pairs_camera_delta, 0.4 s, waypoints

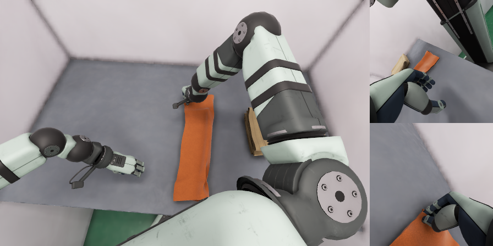R 9 -99 833, 0 49 87, -26 -84 47, 0, tips 12 29 104, 18 41 105, 4 41 104, -11 38 102. L -185 171 615, 0 49 87, -100 -8 4, 40, tips 13 -13 104, 18 -66 105, 3 -65 105, -10 -66 102. Base. Head -26 60. Camera 1509, 0 -49 -87

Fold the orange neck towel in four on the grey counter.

R: position x=+1 y=-5 z=-4 rotation rx=+0.3 ry=+0.1 rz=+0.2 thumb thumb_x=+7 thumb_y=+39 thumb_z=-24 index index_x=-4 index_y=-26 index_z=-16 middle middle_x=+1 middle_y=-12 middle_z=-6 ring ring_x=+0 ring_y=+0 ring_z=+0 | L: position x=+0 y=+0 z=+0 rotation rx=+0.0 ry=-0.1 rz=+0.0 grip=-1 thumb thumb_x=+0 thumb_y=+0 thumb_z=+0 index index_x=+0 index_y=-1 index_z=+0 middle middle_x=+0 middle_y=-1 middle_z=+0 ring ring_x=+0 ring_y=+0 ring_z=+0 | base forward=+0 left=+0 turn_left=+0.0
